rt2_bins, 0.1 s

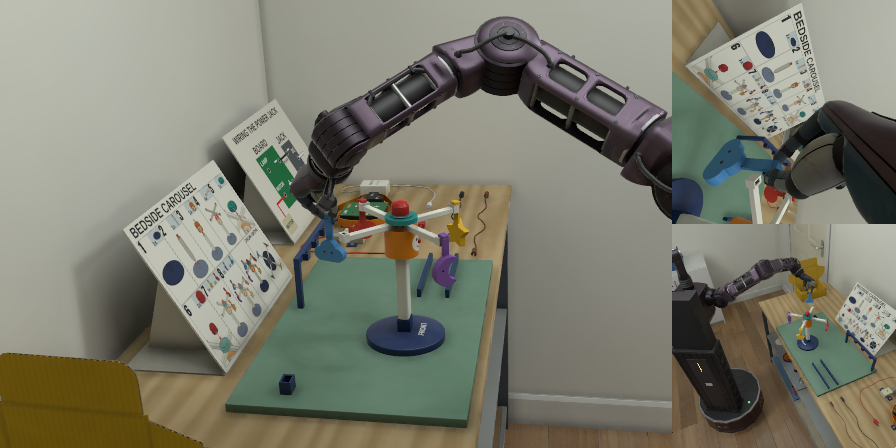R 248 -658 298, -57 -10 -82, 15 -99 2, 2, tips 13 28 105, 13 49 106, 6 37 57, -8 35 50, -18 34 46. Base. Camera 1153 226 730, -68 -65 -34, -67 74 -7

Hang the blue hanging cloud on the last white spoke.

0 121 121 124 128 128 105 255 128 129 127 128 128 128 128 128 128 128 128 128 128 128 128 128 128 128
